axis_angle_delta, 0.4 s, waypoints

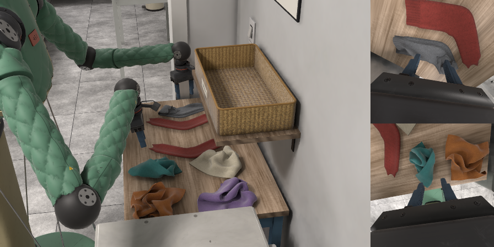R 484 -143 961, 17 0 -98, 2 -100 0, 42. L 697 336 886, 5 -4 -100, -93 -36 -3, 59. Base. Camera 495 -1550 1871, 9 85 -52, 99 -12 -3

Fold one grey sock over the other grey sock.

right position: 0.0 0.0 0.0; rotation: -0.77 -0.63 0.05 0.1
left position: 1.2 -2.5 -0.5; rotation: 0.38 0.51 0.77 5.2
base: 0.0 0.0 0.0
